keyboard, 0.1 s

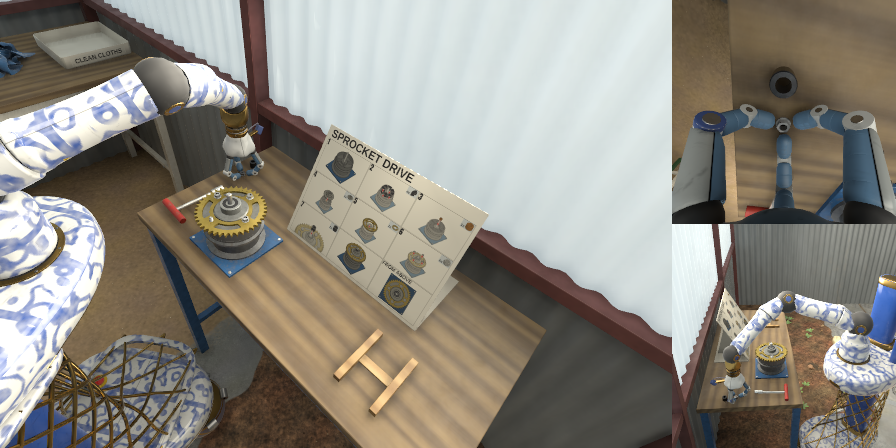R -235 755 921, 0 100 0, 46 0 -89, 24, tips 0 -20 133, 17 10 133, -17 10 133. Base. Camera 756, 5 72 69, 100 -7 0

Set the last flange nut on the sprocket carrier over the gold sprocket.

> f1
